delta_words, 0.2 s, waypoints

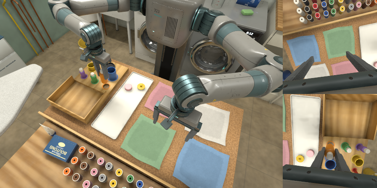R -203 650 570, 0 100 -1, -85 0 53, 37. L 128 580 231, 0 100 0, -85 0 53, 128. Base. Camera 1585, 1 82 57, 100 -2 0

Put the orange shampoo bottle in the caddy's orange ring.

R left 2 down 49 away 6 tipaway 0 close 3 L right 0 B500500500
